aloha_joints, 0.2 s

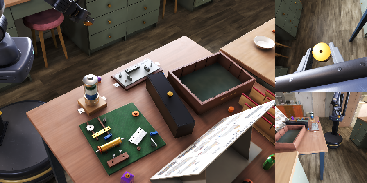R joints -5 18 115 70 34 76, 462 152 981, 43 56 -71, 79 -61 0, 43. Torso joints 482. Base. Camera 566 -1099 1745, 10 69 -72, 100 -8 5
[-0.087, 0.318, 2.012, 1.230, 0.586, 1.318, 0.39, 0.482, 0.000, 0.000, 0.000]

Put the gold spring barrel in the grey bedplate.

[-0.086, 0.318, 2.010, 1.228, 0.588, 1.321, 0.30, 0.482, 0.020, 0.011, -0.044]
